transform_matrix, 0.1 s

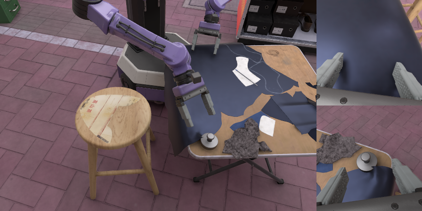R 694 -319 89, 73 -5 -68, -3 -100 4, 83. L 371 4 19, 41 -56 -72, -80 -59 0, 94. Camera 999 -701 712, -52 37 -77, 58 82 0
right matrix: 0.680 -0.035 0.732 0.694 0.006 -0.999 -0.053 -0.319 0.733 0.041 -0.679 0.089; gripper: 0.083
left matrix: 0.429 -0.804 0.411 0.371 -0.581 -0.594 -0.556 0.004 0.692 -0.001 -0.722 0.019; gripper: 0.094

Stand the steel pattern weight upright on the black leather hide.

right matrix: 0.691 -0.067 0.720 0.704 -0.042 -0.998 -0.053 -0.312 0.722 0.007 -0.692 0.088
left matrix: 0.435 -0.804 0.406 0.371 -0.590 -0.595 -0.546 0.005 0.680 -0.002 -0.733 0.011
